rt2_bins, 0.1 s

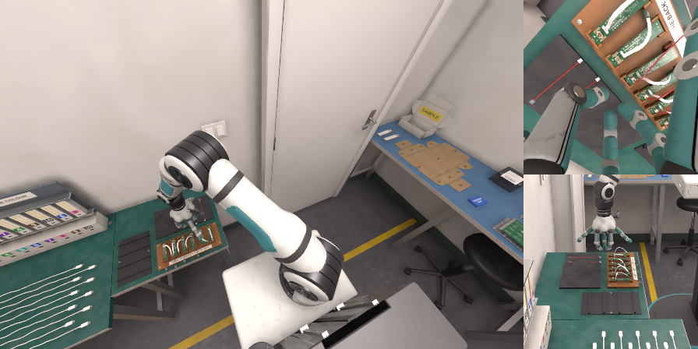R 512 323 893, 0 0 -100, 3 100 0, 19, tips 0 -17 147, 112 -36 130, 10 15 147, -11 14 147, -113 -36 129. Base. Camera 12 159 1731, 58 -26 -77, -40 -92 0

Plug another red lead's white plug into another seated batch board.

0 133 126 126 128 128 87 223 128 128 128 128 128 128 128 128 128 128 128 128 128 128 128 128 128 128
